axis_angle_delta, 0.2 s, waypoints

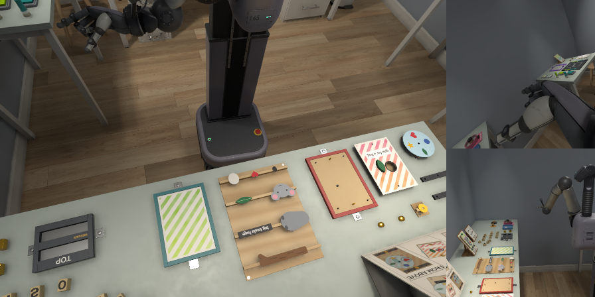R 300 -483 1152, 57 -80 -19, -81 -59 4, 61, tips 13 -11 103, 13 89 104, 5 37 64, -8 33 57. Base. Camera 815 -285 1526, -46 14 -88, 20 98 5

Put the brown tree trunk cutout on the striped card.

position: 0.0 0.0 0.0; rotation: -0.99 0.11 0.06 0.1; gripper: 6.1; thumb: 0.0 0.0 0.0; index: 0.1 0.0 0.0; middle: 0.0 0.0 -0.1; ring: 0.0 0.0 -0.1
base: 0.0 -0.1 0.7
